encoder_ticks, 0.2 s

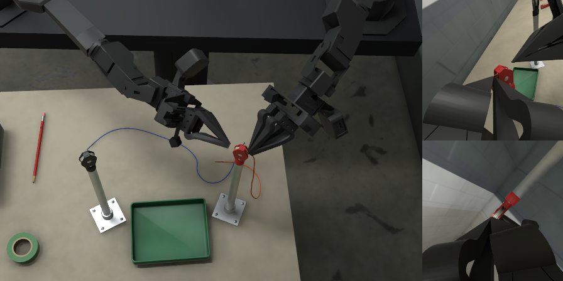R joints 44 51 44 -38 -15 -16, 592 86 299, 60 79 11, -42 43 -80, 0. L joints 26 22 71 33 31 98, 610 138 302, 63 -62 -47, -74 -29 -61, 1. Camera 1031 22 1178, -45 4 -89, 1 100 4
2547,2625,2553,1611,1883,1871,0,2345,2304,2851,2423,2395,3166,1

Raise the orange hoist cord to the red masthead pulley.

2547,2625,2553,1611,1883,1871,0,2345,2304,2851,2423,2395,3166,1
